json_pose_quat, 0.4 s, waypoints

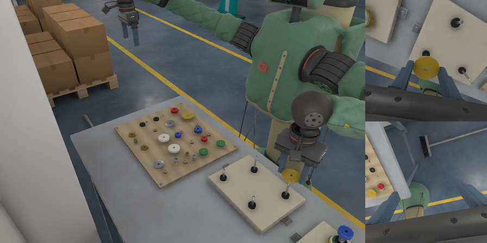R 645 -367 1091, 0 0 -100, 0 -100 0, 110. L 541 466 935, 0 0 -100, 25 -97 0, 49. Camera 1048 765 1497, -40 -70 -59, -86 52 -3
{"right": {"position": [0.645, -0.367, 1.091], "rotation": [0.000, -1.000, 0.001, 0.000], "gripper": 0.110}, "left": {"position": [0.541, 0.466, 0.935], "rotation": [0.000, -0.992, -0.128, -0.001], "gripper": 0.049}}

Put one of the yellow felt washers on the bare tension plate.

{"left": {"position": [0.541, 0.466, 0.901], "rotation": [0.000, -1.000, -0.011, 0.000], "gripper": 0.045}}
